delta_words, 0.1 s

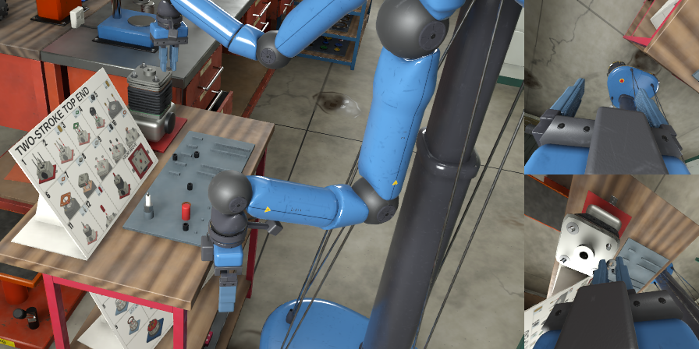R -205 751 1550, -3 100 1, 91 3 41, 18. L -3 835 799, 0 100 0, -13 0 99, 94. Base. Camera 1775, 5 58 81, 100 -8 0

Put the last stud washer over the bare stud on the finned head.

R left 11 up 1 away 22 tipnear 1 cw 2 tipright 2 close 17 L right 0 B500500500
